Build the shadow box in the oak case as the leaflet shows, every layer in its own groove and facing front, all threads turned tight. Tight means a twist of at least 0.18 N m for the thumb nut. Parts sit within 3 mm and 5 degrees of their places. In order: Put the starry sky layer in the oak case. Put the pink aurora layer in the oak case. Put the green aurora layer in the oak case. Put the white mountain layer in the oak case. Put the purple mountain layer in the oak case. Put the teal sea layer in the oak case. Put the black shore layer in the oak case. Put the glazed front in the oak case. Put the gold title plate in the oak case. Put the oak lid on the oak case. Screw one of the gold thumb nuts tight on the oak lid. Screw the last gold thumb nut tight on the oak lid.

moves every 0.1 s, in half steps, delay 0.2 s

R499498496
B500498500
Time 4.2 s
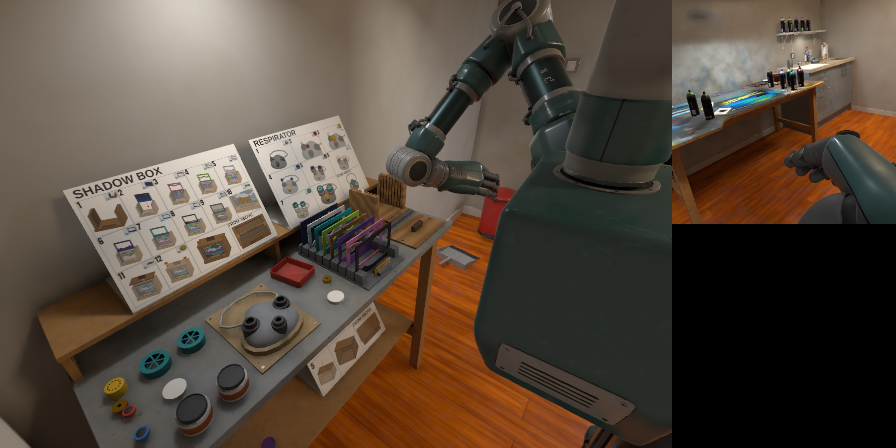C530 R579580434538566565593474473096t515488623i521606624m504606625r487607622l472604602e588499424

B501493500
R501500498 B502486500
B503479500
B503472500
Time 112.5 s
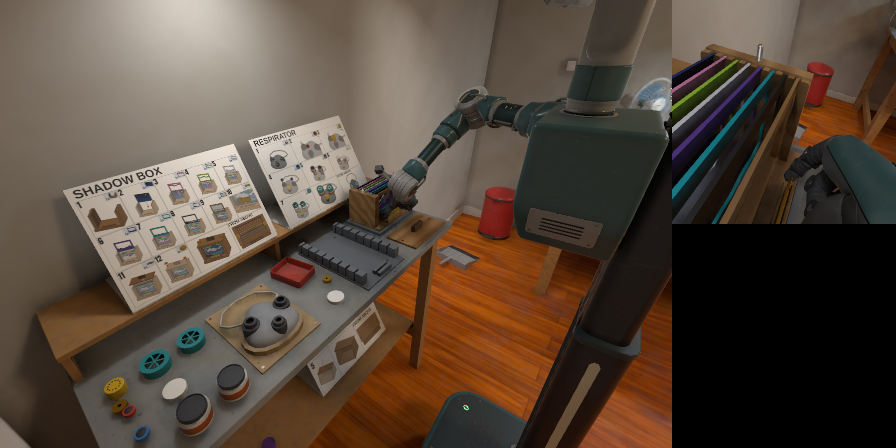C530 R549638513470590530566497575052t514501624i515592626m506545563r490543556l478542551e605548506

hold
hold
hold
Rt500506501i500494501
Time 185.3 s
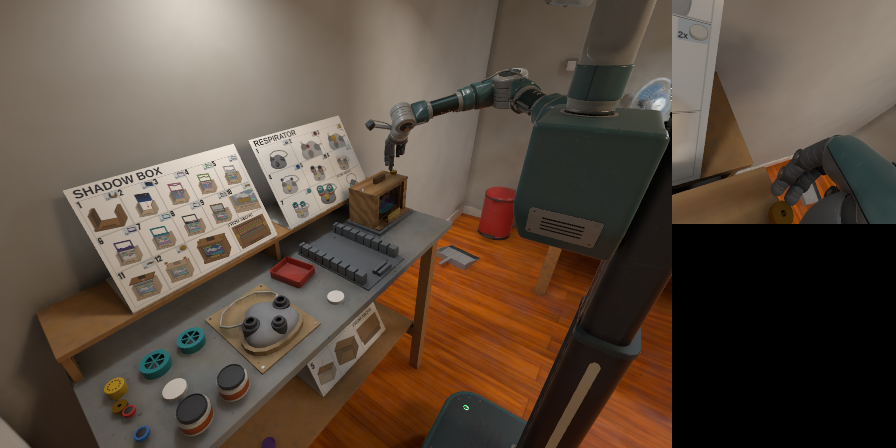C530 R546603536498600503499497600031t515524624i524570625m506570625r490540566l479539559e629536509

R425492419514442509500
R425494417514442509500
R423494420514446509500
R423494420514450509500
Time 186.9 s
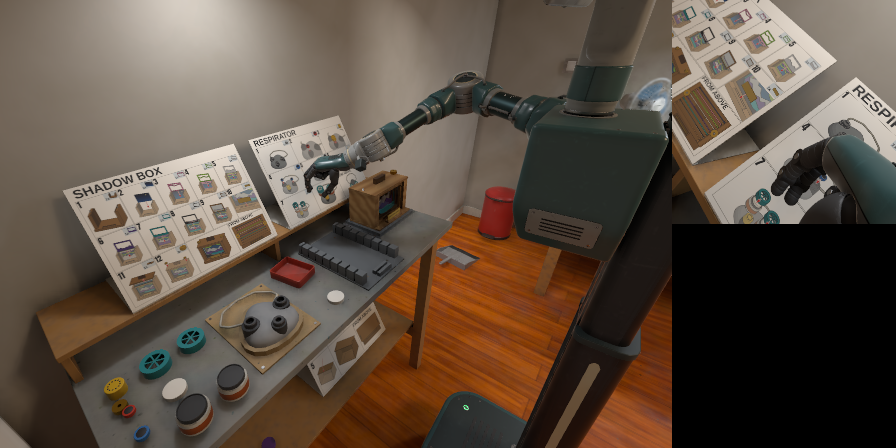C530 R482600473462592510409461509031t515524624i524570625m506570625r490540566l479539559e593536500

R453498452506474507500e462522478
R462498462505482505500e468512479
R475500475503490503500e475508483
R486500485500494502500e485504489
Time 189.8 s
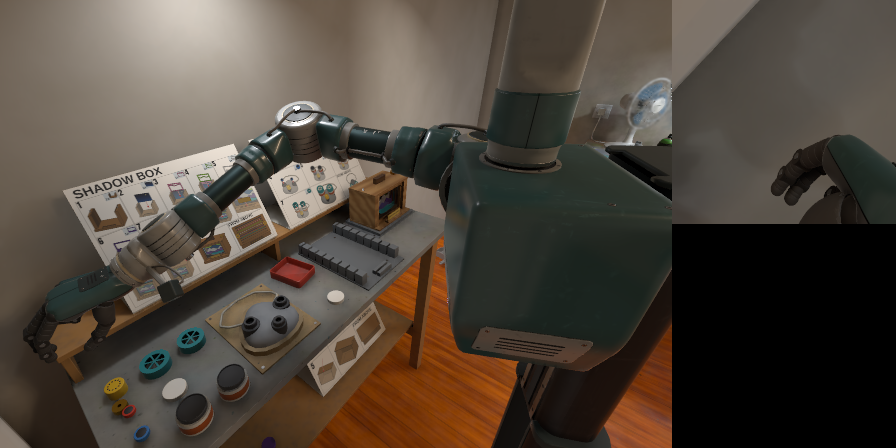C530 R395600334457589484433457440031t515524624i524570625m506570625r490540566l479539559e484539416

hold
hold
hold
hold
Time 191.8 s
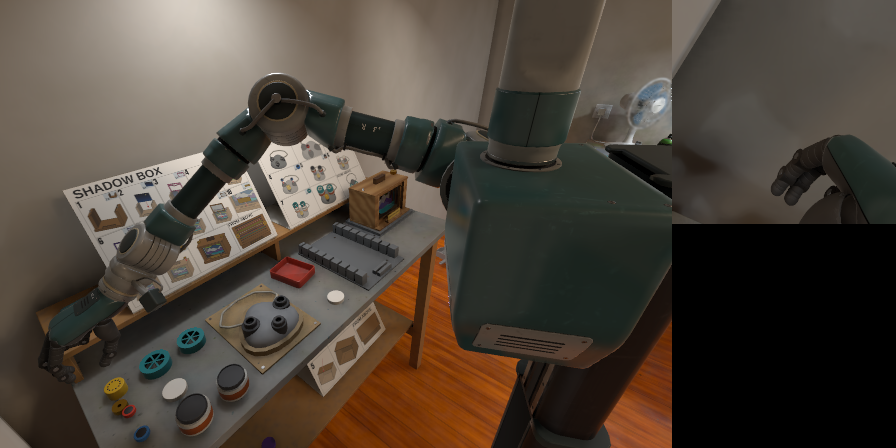C530 R394615337479597492425479437031t515524624i524570625m506570625r490540566l479539559e479525391

R503514503
hold
hold
hold
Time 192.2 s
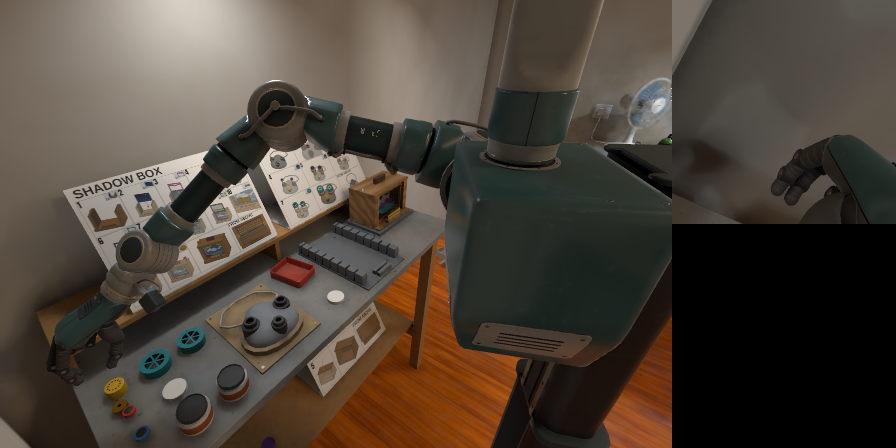C530 R394619339483598492424482437031t515524624i524570625m506570625r490540566l479539559e478527390

hold
R502506500499502502500
R504514499499508502500
R504522501499514504500
R504524499499518506500
R504530499498524509500e495532512
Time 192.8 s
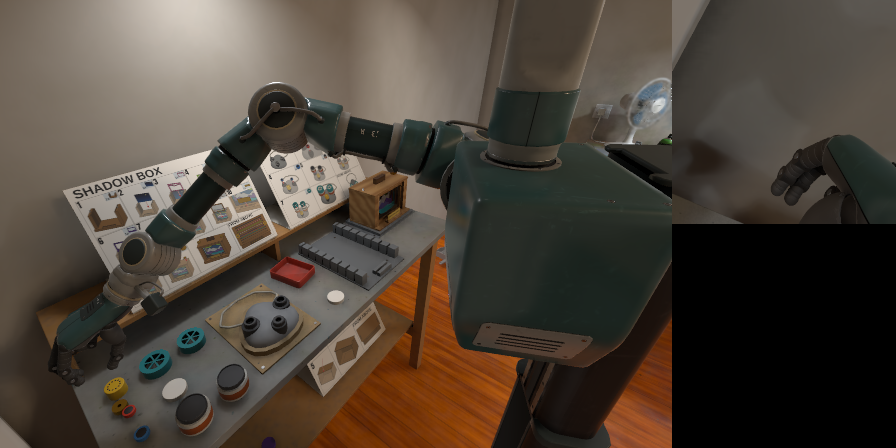C530 R394620339482598492423481439031t515524624i524570625m506570625r490540566l479539559e478528391

R504534499500528508500e496540515
R503546503504522499500
R497552505505512488500e488530460
R494546501504506485500e489526455
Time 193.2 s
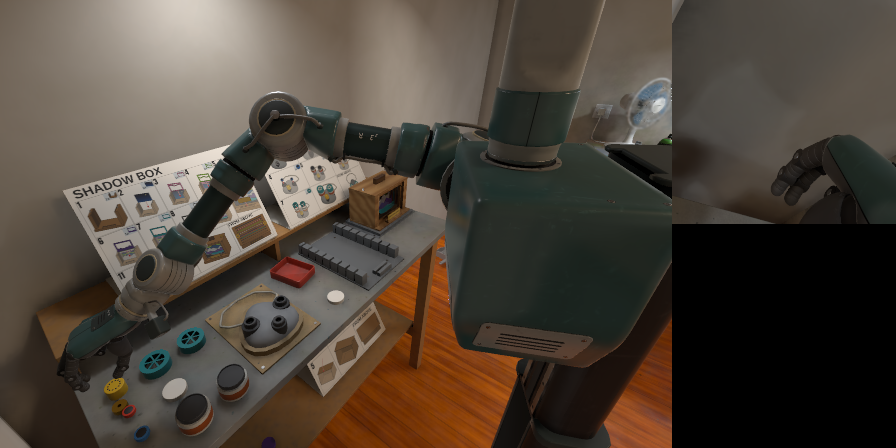C530 R394626339476597494416476452031t515524624i524570625m506570625r490540566l479539559e477533393

R496532499505502486500e493526473
R498518499503500489500e496522483
R500516500504500491500e496520483
R501516498504500491500e497522486
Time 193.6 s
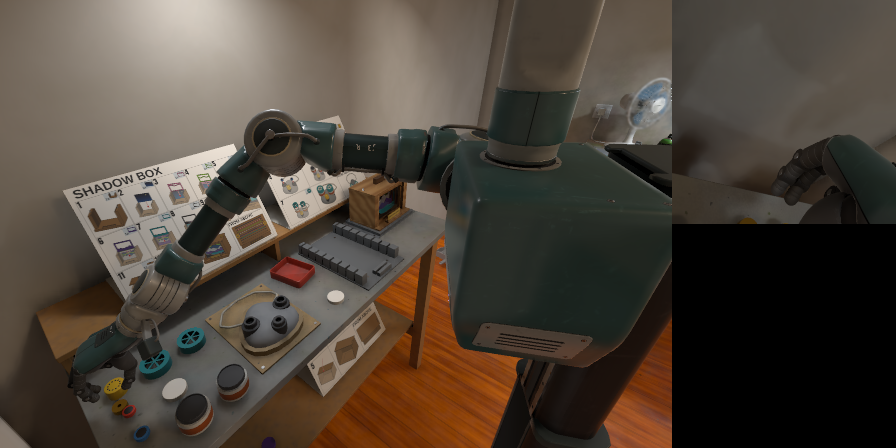C530 R393635341485599499411486456031t515524624i524570625m506570625r490540566l479539559e476538387

R500520498503500489500e500542508
R500526500503498485500
R501526506503500487500
R501518506502500493500e504548516
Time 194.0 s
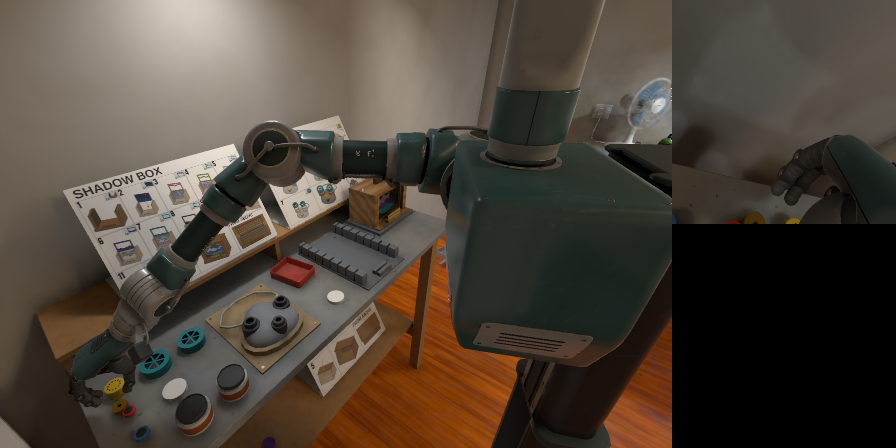C530 R393639340492600501410493456031t515524624i524570625m506570625r490540566l479539559e475543386

R502508501501500498500e502530508
hold
hold
hold
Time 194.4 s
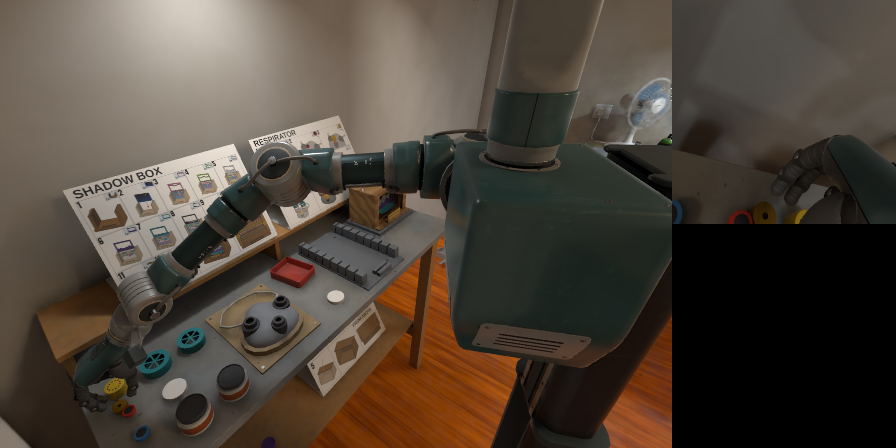C530 R393643341499600503410500456031t515524624i524570625m506570625r490540566l479539559e476553389

R503498497
hold
R503500495
R501510494
R501518494
R501524496e503538495
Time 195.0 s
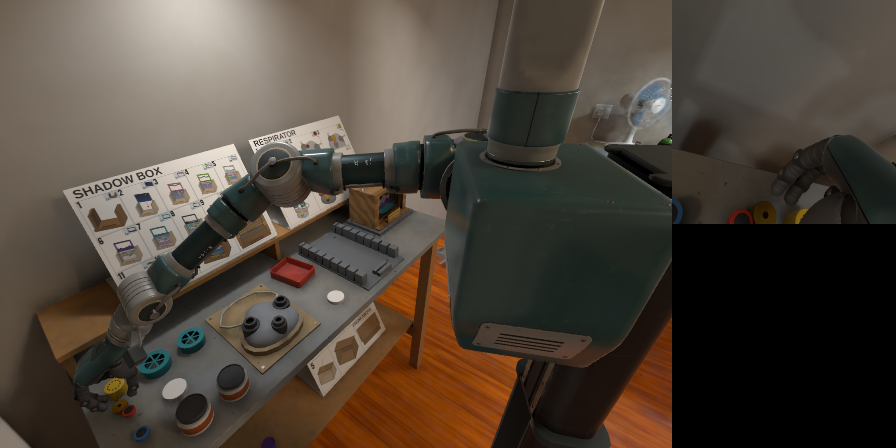C530 R393643341499600503410500456031t515524624i524570625m506570625r490540566l479539559e475553389

R501522498e504538499
R504516499e502534501
R502508500
R504504499
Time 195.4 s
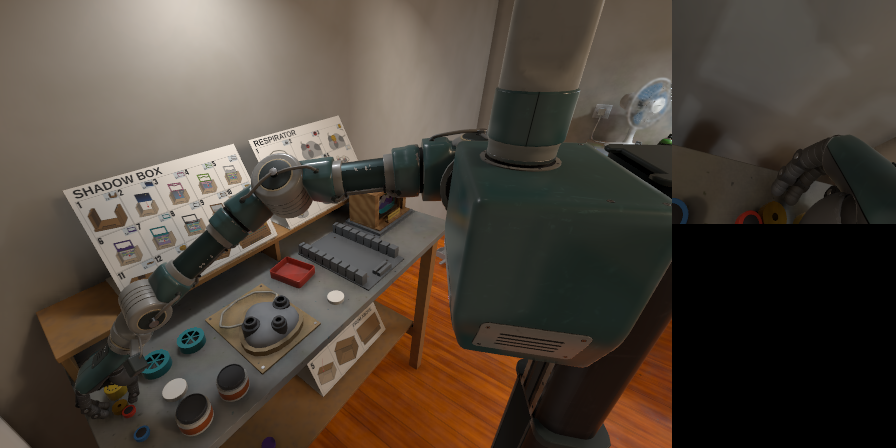C530 R392647340499600503410500455031t515524624i524570625m506570625r490540566l479539559e476558388

hold
hold
Rt500504500i500495500m500495500
Rt500505500
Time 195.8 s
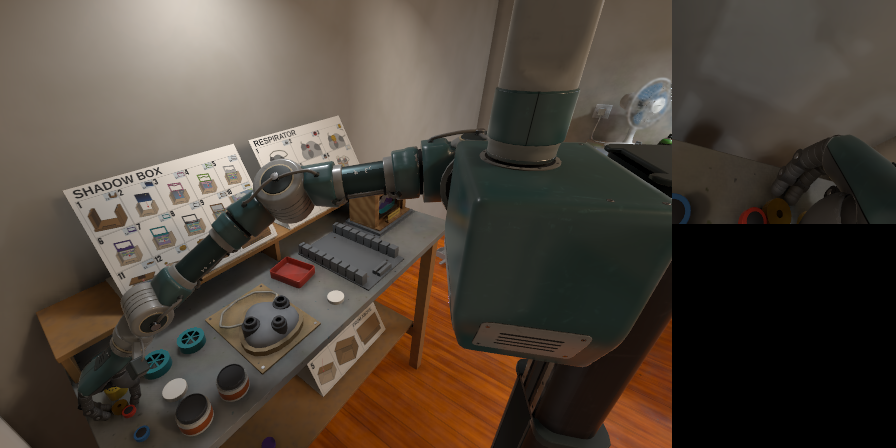C530 R392649340499600503410500455031t515524624i524570625m506570625r490540566l479539559e476560388

Ri500495500m500495500
Rt500504500i500495500m500495500
Rt500504500
Rt500502499i500498499m500499499
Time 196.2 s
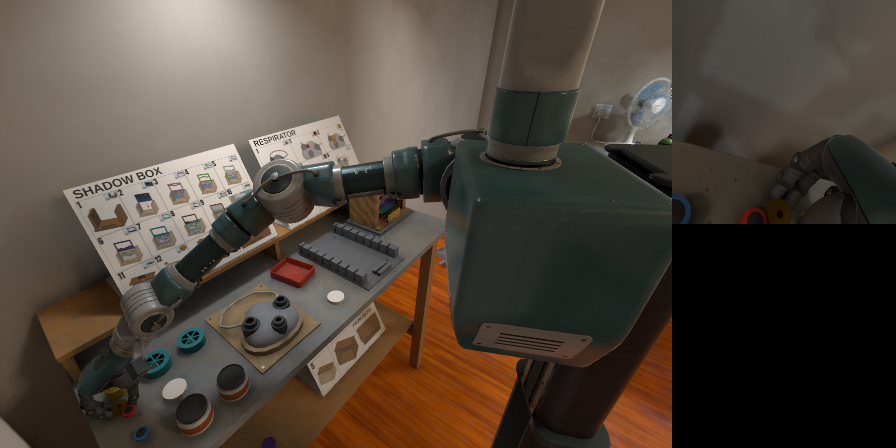C530 R392649340498600503410500455022t515528624i524565626m506565625r490540566l479539559e476560388

Rt501508497i499497498m500498498r500500498l500500499
Rt501513496i499494498m500495497r500500497l501500497
R504492499t501514496
R504478499t501512497i499493498r500500497l501501497e500496510
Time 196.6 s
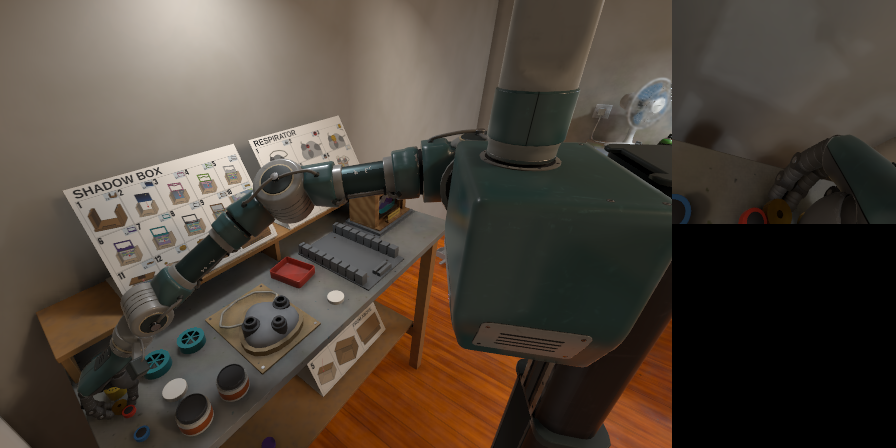C530 R392649340499600503410500455019t515529624i524564625m506563625r490540565l479539559e476560388

R504458499m500494498r500500497e501490522
R504440499r500500497l500500498e503482530
R502422500t501512497r500500497l500500498e500468527
R503402497500502500500
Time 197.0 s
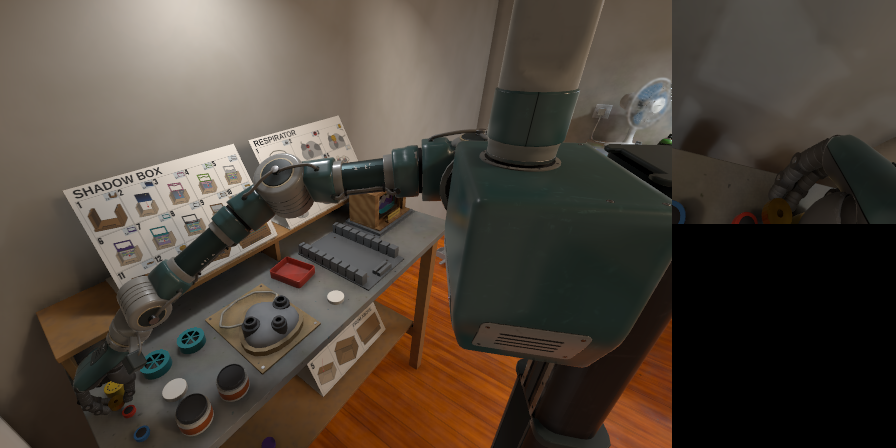C530 R392643340498600503410500455018t515530624i524563625m506563625r490540561l479540555e476558391

R505390497500504502500r500501497l500501498
R505382497501508504500
R509384504501512504500
R521392520501514504500r499501499l500501499
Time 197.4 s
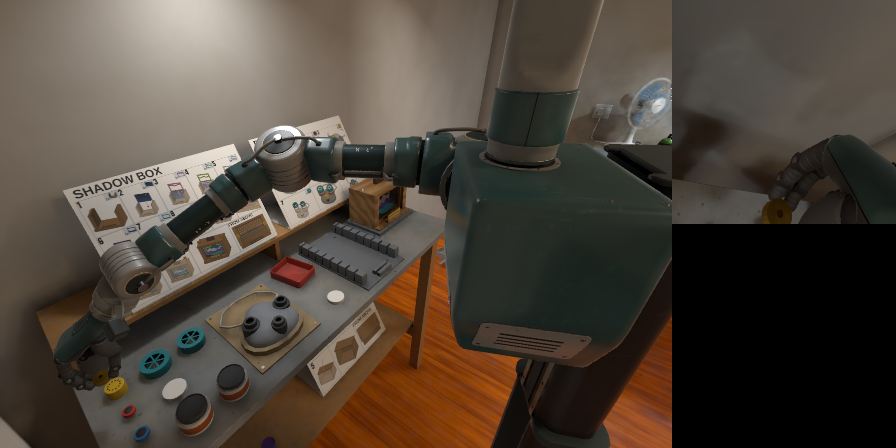C530 R392624340497600503410499457018t515530624i524563625m507563625r491541558l479540552e477547396

R539414542501516506500e529436559
R557448566500518508500e538452581
R569478582500518508500r500502499e547466592
R573494591499520506500e550474589
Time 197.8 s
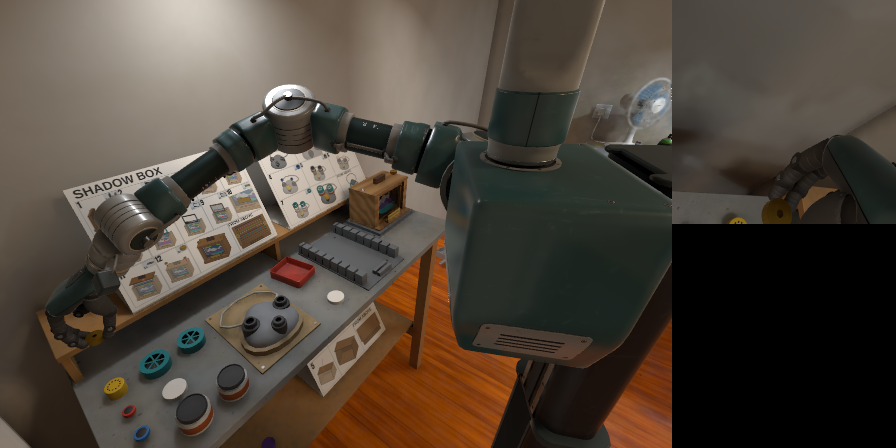C530 R397604346493600504406495467018t515530624i524563625m507563625r490542556l478541551e481531404

R575500589501520506500
R575500589502522508500
R577502588502522508500
R575500591502522508500
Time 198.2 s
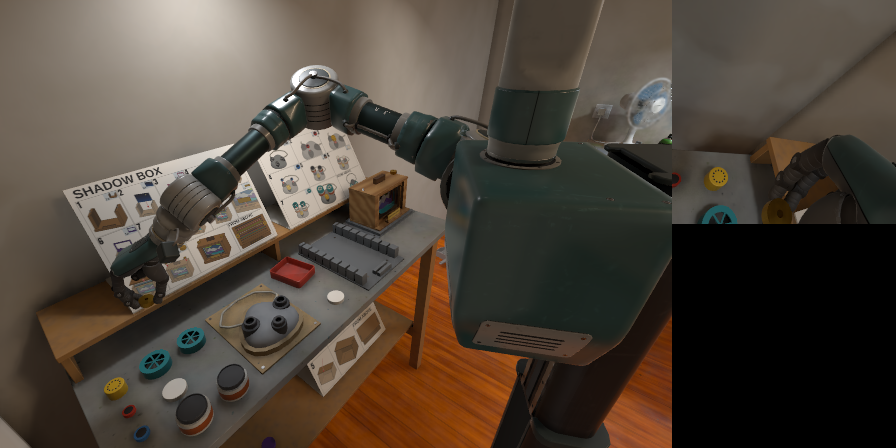C530 R412602365488599505403489481018t515530624i524563625m507563625r490543556l478542551e491524423

R575502591502522508500
R575502591502522508500
R575502591501522506500
R573500589501520506500e590532567
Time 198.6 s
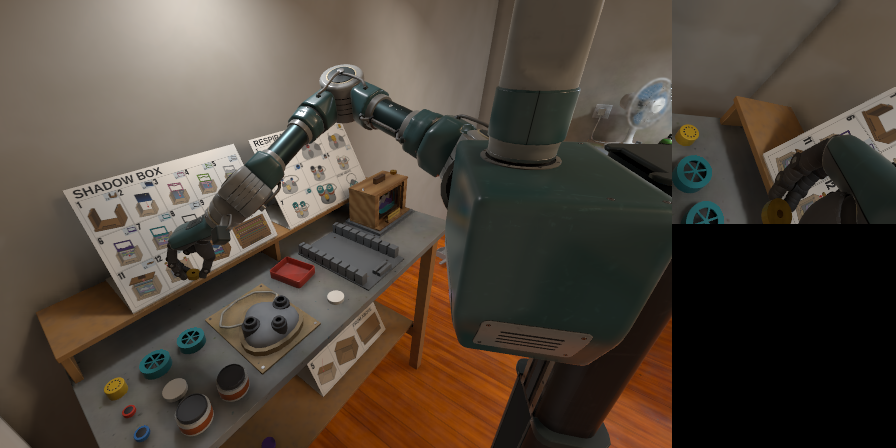C530 R427602384482598508402482496018t515530624i524563625m507563625r490543556l478542551e505525439

R573500589501518506500e599534562
R575500591503518505500e609544558
R575500591503518505500e617550552
R575500591501516506500
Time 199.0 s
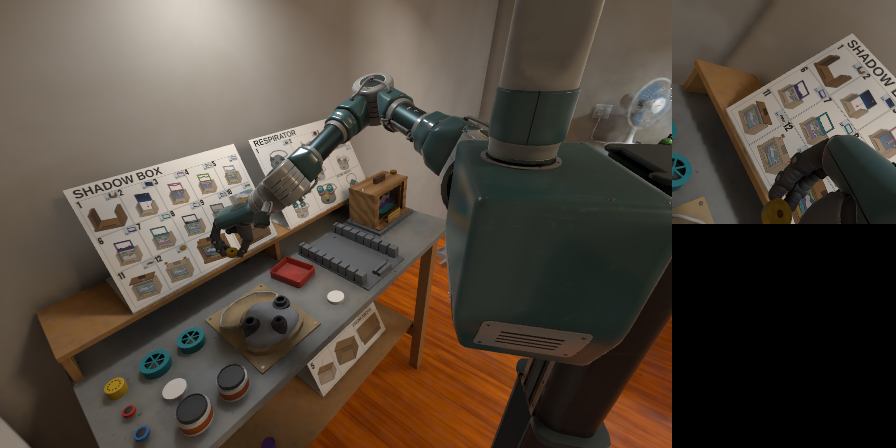C530 R441602403478597511403477510018t515530624i524563625m507563625r490543556l478542551e524531453

R575500591501514504500
R575500589500512502500
R573500591500512498500
R573502591497514497500
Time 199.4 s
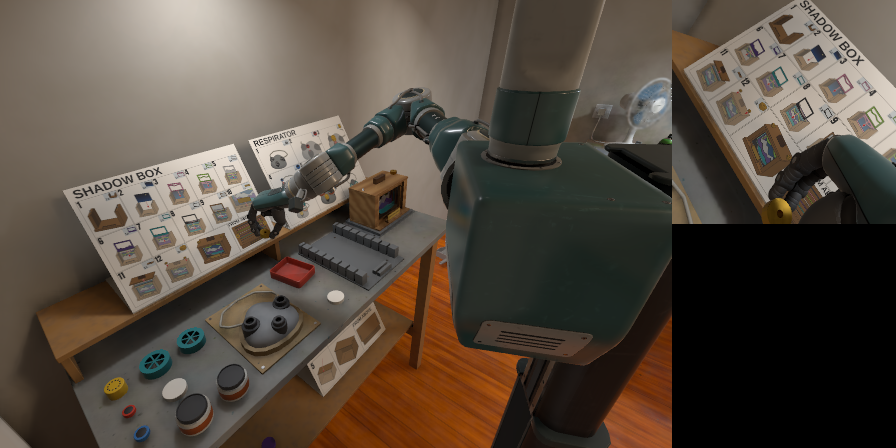C530 R456601421476596514406473520018t515530624i524563625m507563625r490543556l478542551e549540462

R573500591495518495500
R573500589494520493500
R573500589494522491500
R573502591494524491500
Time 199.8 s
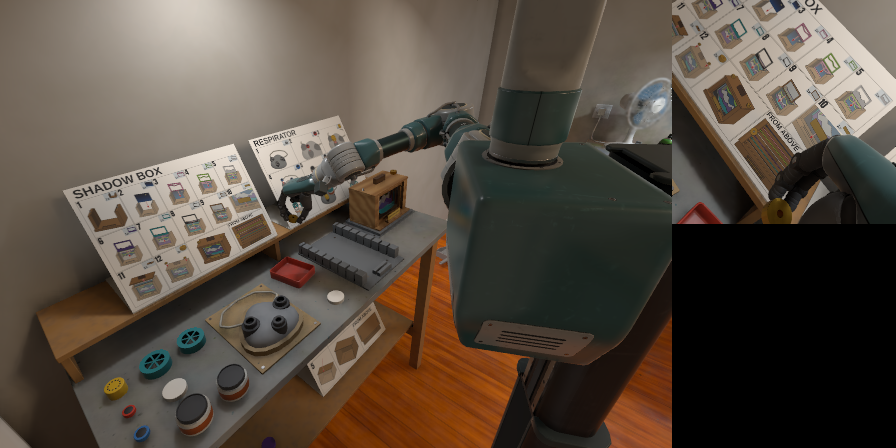C530 R471602440480597513408476531018t515530624i524563625m507563625r490543556l478542551e576550462

R573502591494526491500
R573500589494526493500
R573500589492526492500e558518469
R573500589492526492500e549518472
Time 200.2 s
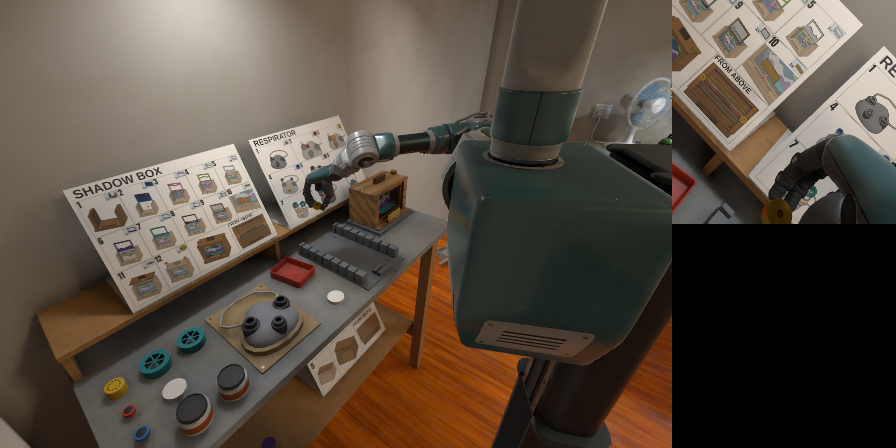C530 R486602459487599511413483547018t515530624i524563625m507563625r490543556l478542551e594556456

R571500590494526491500e539514476
R571500590494526491500t502513496m499495498e534514477
R571500590494526493500e524508482
R573500589494524493500e523504484
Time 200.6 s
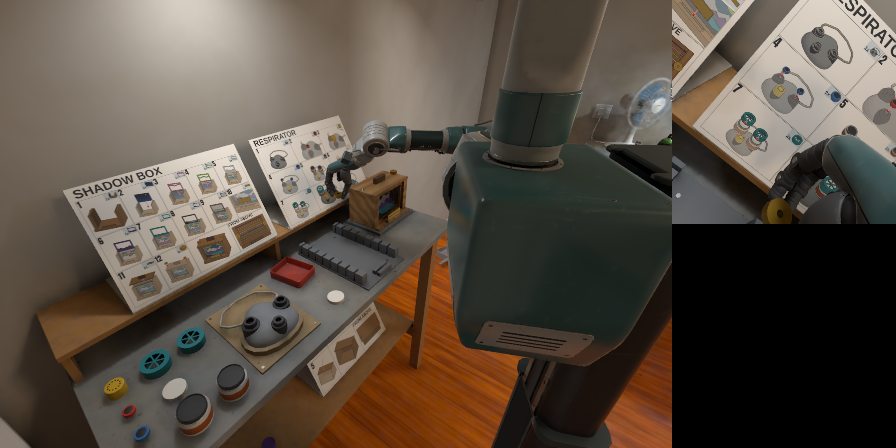C530 R500603478495600508422491562018t515530624i524563625m507563625r490543556l478542551e604559450

R570500586494520493500e514502490
R562500578497516495500e509500494
R553500565497514497500e503500497
R543502551499510496500e503502497
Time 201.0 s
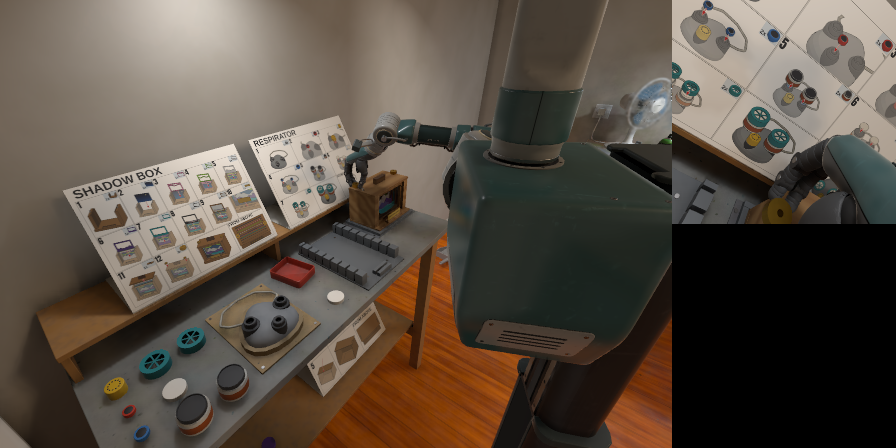C530 R515603496500600503433498574018t516530624i524564625m506563625r490543556l478542551e609561447

R532502538500506498500
R520504522500504498500
R511502510
R502500501
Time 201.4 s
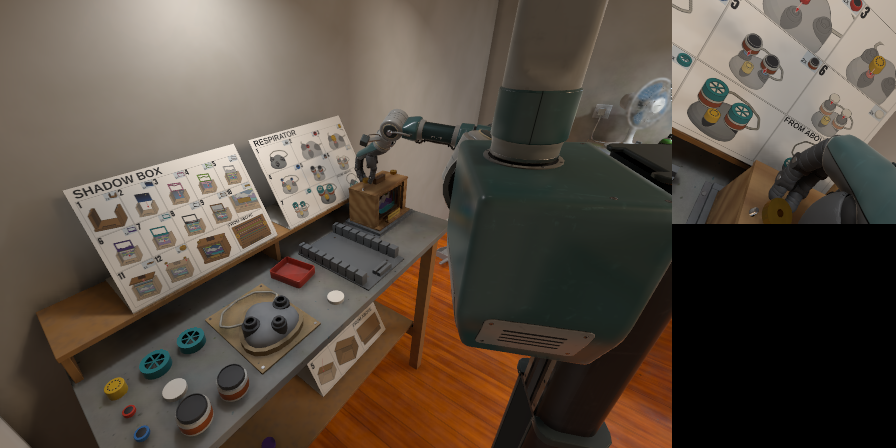C530 R523604507502600502438500578018t516530624i524564625m506563625r490543556l478542551e610561446

Rt500512497i499493498m500496499
hold
hold
hold
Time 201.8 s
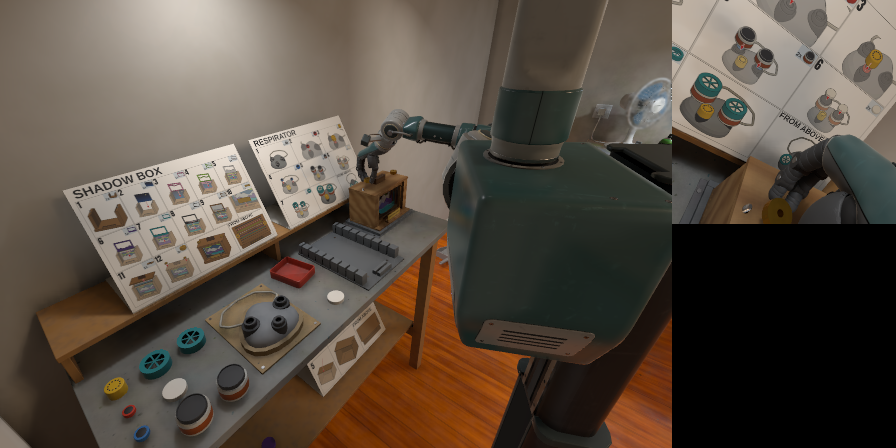C530 R524604508503600502438500579018t515530624i524564625m506563625r490543556l478542551e610561446

hold
R498498499
hold
hold
hold
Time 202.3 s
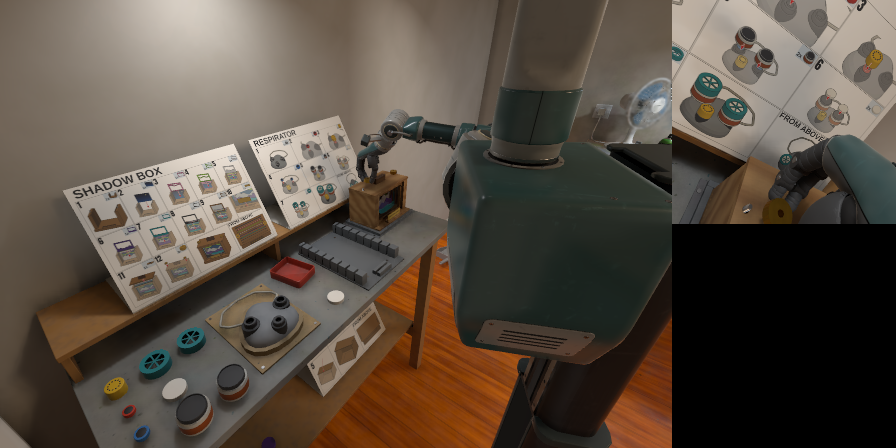C530 R523604508503600502438500579018t514530624i524563625m506563625r490543556l478542551e610561446

R486510491502500501500
R474520486505500503500
R476522487
R488516495
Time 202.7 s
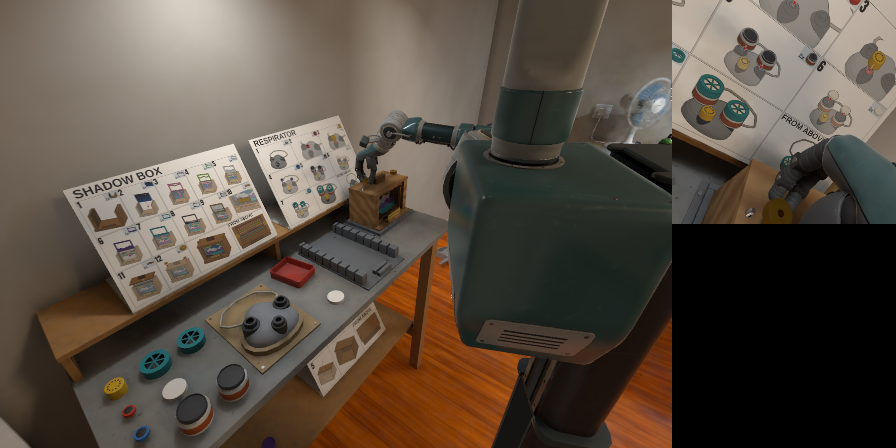C530 R522606507502600503438499579018t514530624i524564625m506563625r490543556l478542551e609560446

hold
R501502498
hold
hold
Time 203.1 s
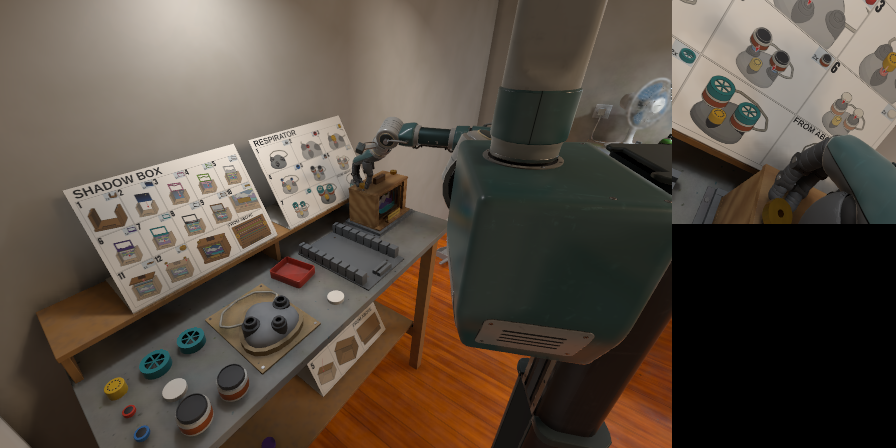C530 R519609506501600504438498579018t514530624i524563625m506563625r490543556l478542551e608560447

hold
R500502498
R499504496
R499506496t502512497m500494498
R501508498
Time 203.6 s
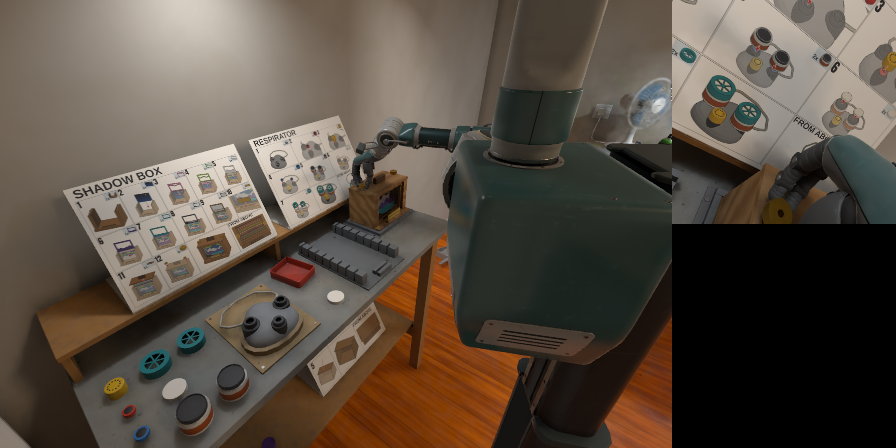C530 R519609506501600504438498579018t514530624i524563625m506563625r490543556l478542551e609560447

R500498498
hold
hold
hold
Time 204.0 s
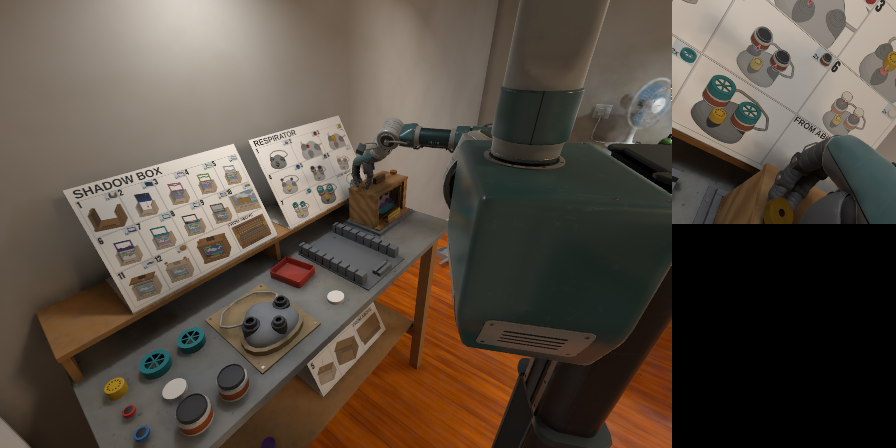C530 R519609506501600504438498579018t515530624i524563625m506563625r490543556l478542551e608560447

hold
hold
R501492498
R501484498
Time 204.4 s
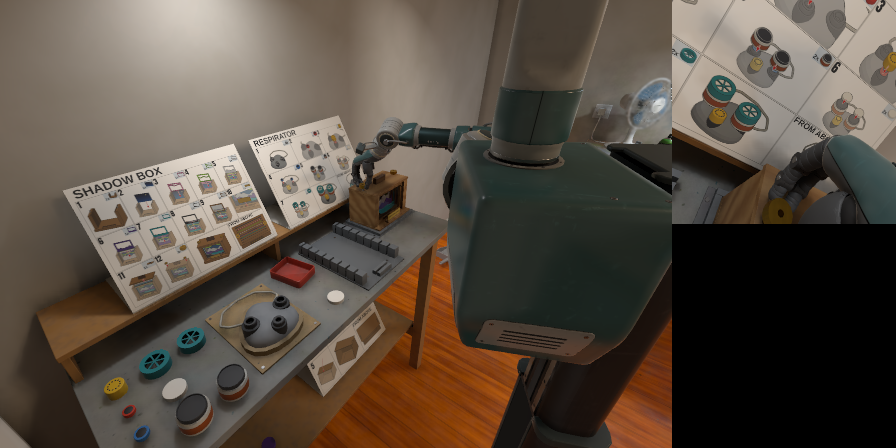C530 R519609506501600504438498579018t515530624i524563625m506563625r490543556l478542551e608560447

R508476498
R512474499
R510480500
hold
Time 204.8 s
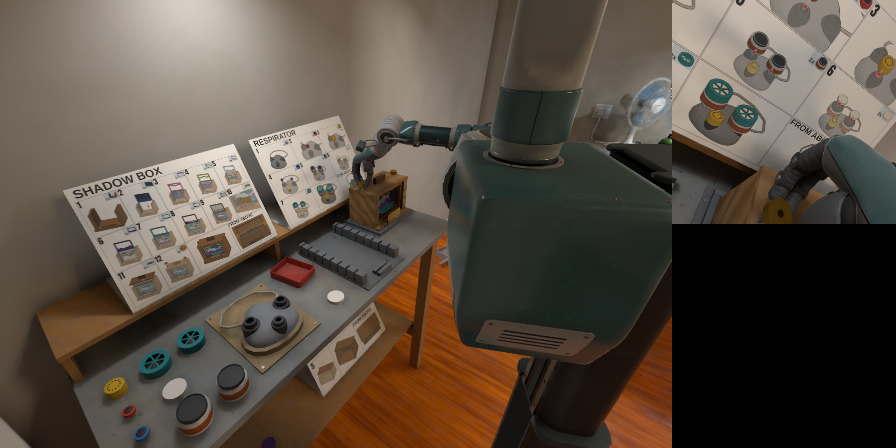C530 R520606506501600504438498578018t515530624i524563625m506563625r490543556l478542551e609560447

hold
hold
R493508496500500502500
R488516493
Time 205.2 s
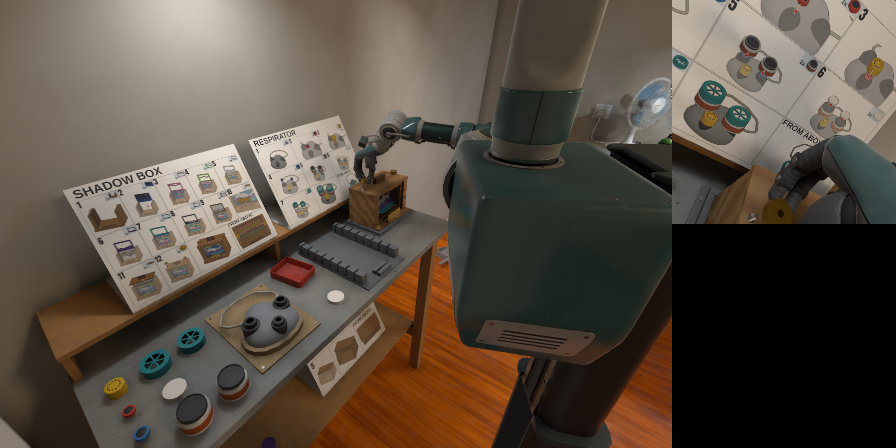C530 R521604507501600504438498579018t515530624i524563625m506563625r490543556l478542551e610559446

R490518492
R495514495
R499508496
hold
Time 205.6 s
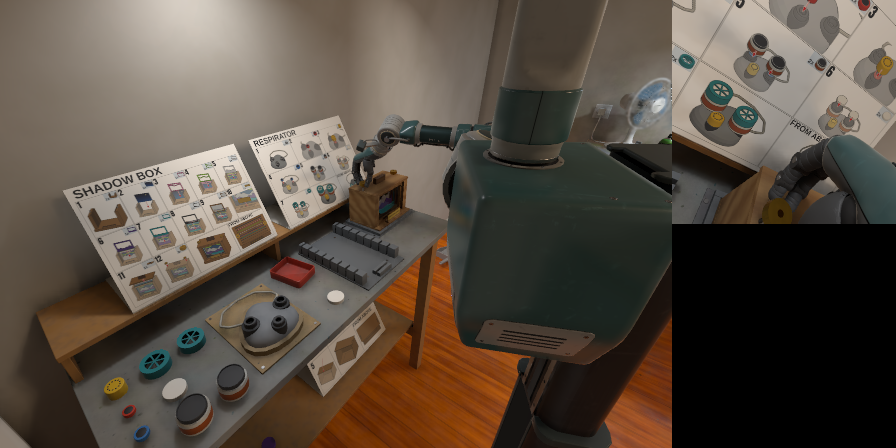C530 R519607506501600504438497579018t515530624i524563625m506563625r490543556l478542551e609559447

hold
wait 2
R500502498
R501504498
R501506498e496508501
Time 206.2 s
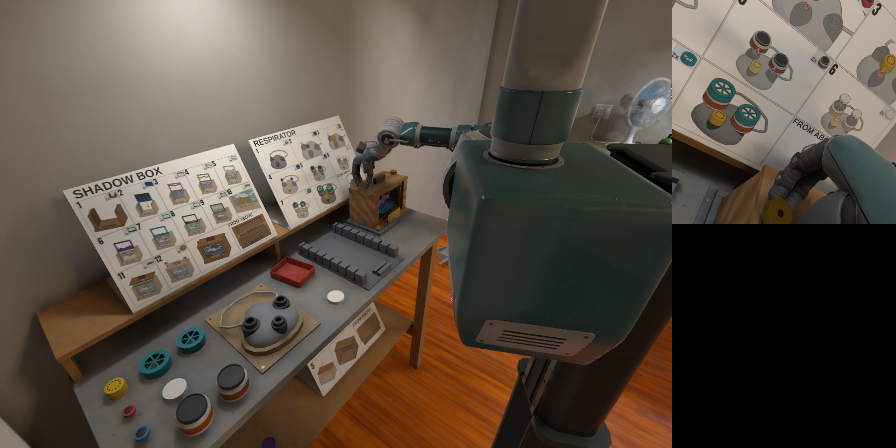C530 R519608506500600504438497579018t515530624i524563625m506563625r490543556l478542551e609559447

R500506498
R500506498
R499506496
R499504496
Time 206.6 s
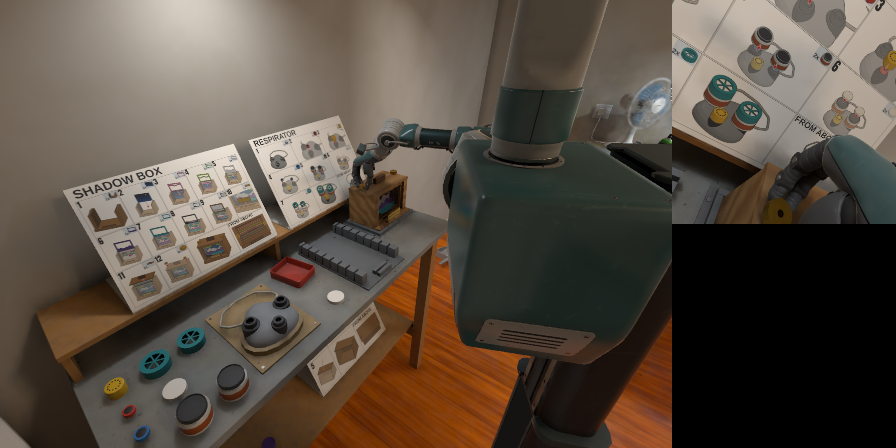C530 R519609506500600504438497579018t515530624i524563625m506563625r490543556l478542551e609560447

hold
hold
R498498499496500501500
R498498499492506502500t501510497m500496498
R498498499494540501500e484508510
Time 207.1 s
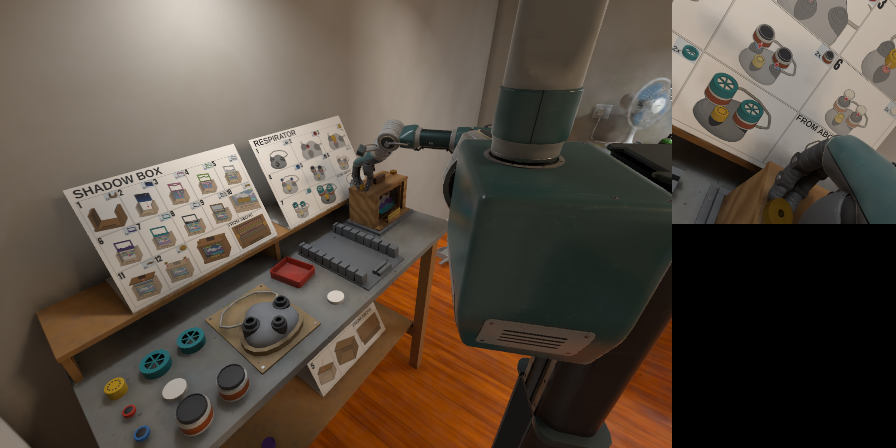C530 R520610506500600504438497579018t515530624i524563625m506563625r490543556l478542551e609560447

R497498497496578501500i499494499
R497498497498604500500e450494533
R497500497500614500500t503510497
R497498497500618500500t503509498
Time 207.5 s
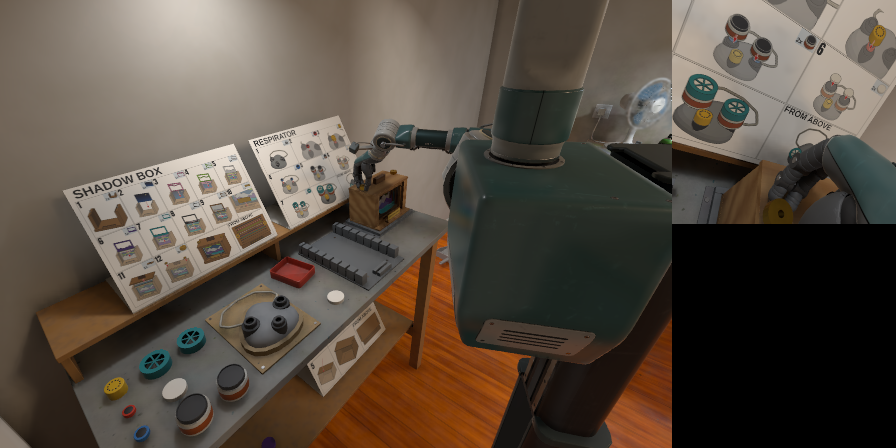C530 R519610506500600500461500592018t514530624i524563625m506563625r490543556l478542551e606560449

R497500495500618498500
R495500495498618499500
R495500495498620499500
R497500495498620500500t503507498
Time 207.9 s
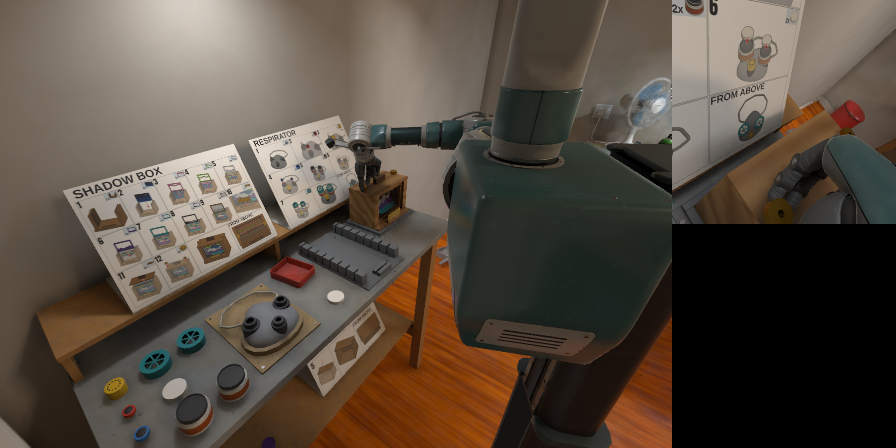C530 R519610506499600500539500592018t514530624i524563626m506564625r490543556l478542551e590554458

R497500495498620500500
R497500495498618500500e403472509
R497500495498618500500i498494498m500496499
R497500495498620500500t500503499i499497499m500498499
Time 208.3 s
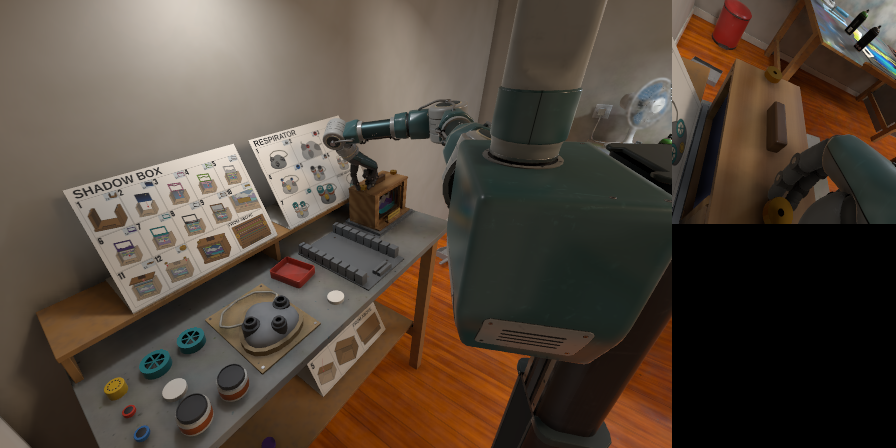C530 R520610506499600501595501533018t515531624i524564626m506564625r490543556l478542551e570547463

R497500495498618500500t499500500i500499500m500501500
R497498495499586502500t499499500i500501500
R499498494499540502500t499498500m500502500
R501498494499510502500
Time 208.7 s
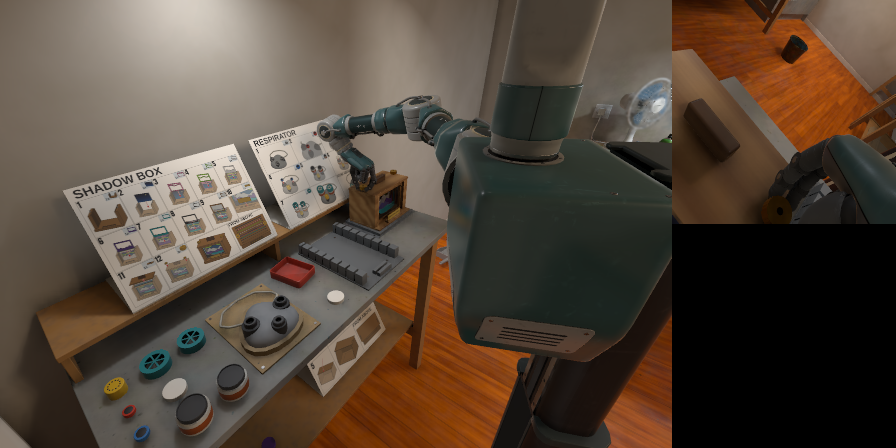C530 R519610507501600501588500452020t516530624i524566626m506564625r490543556l478542551e555545463

hold
hold
R503498497502468500500
R503496497502422500500
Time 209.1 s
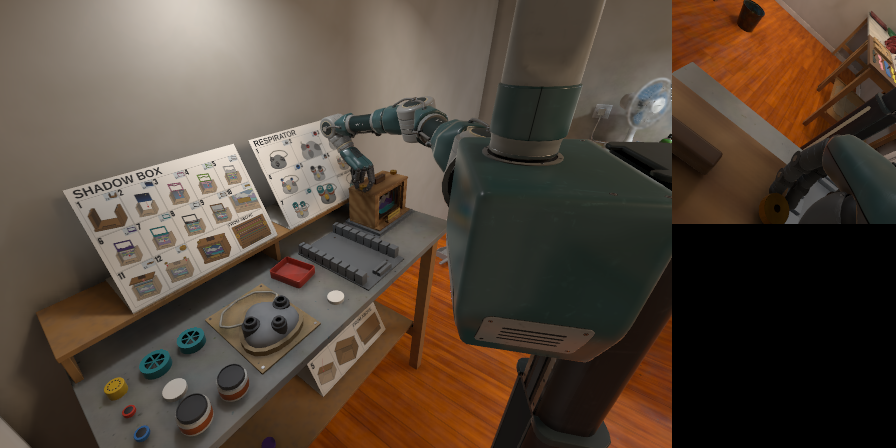C530 R519610506500600500578500438024t515528624i524568626m506566625r490543556l478542551e553546463

R505496497502390500500
R506496499502382500500i500497499
R506496499502382500500
R503496497502382500500i500497499
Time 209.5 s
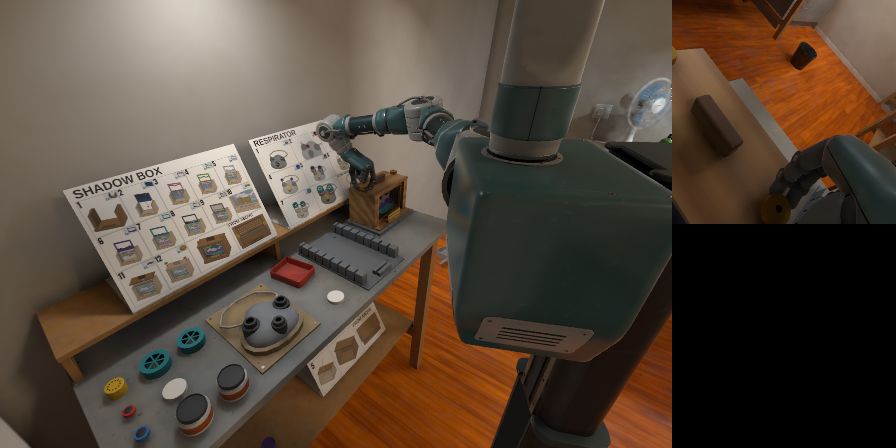C530 R519610506500600500597500478024t515528624i524568626m506566625r490543556l478542551e559545463

R501498496502382500500e589530487
R501498496502384500500
R501498498502384500500
R501498498502382500500i500499500m500499500e600548462
